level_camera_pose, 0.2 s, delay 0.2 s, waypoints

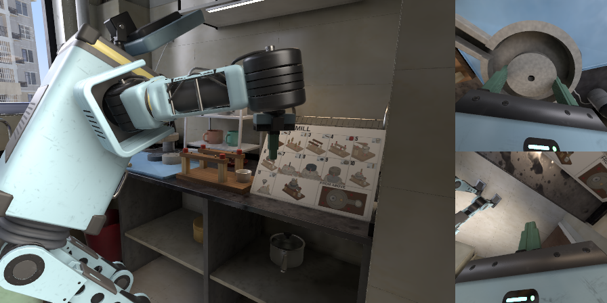R 133 162 774, 1 100 0, 99 -1 12, 0. L -351 200 1462, 0 100 0, -44 0 90, 85. Base. Camera 363, 0 19 98, 100 -1 0
R533540444501600500599499512000 L412550616500600500456500590085 B500500500

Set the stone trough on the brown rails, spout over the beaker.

R533540443501600500599499514000 L432547601500600500437500578075
